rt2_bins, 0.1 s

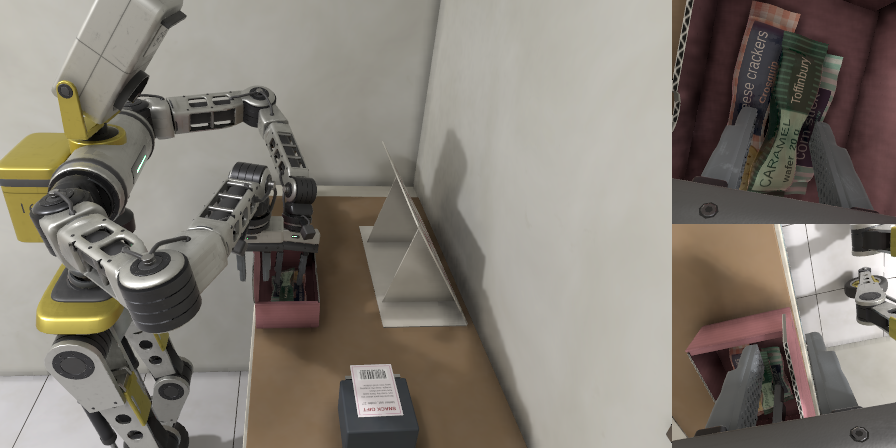R 339 -159 186, 1 9 -100, -100 0 -1, 32. L 407 1 50, -13 -34 -93, -99 -1 14, 40. Base. Camera 391 -981 808, 10 85 -52, 99 -9 6

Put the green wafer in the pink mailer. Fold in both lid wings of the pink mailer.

0 128 128 125 128 128 128 180 128 128 132 128 128 128 162 128 128 128
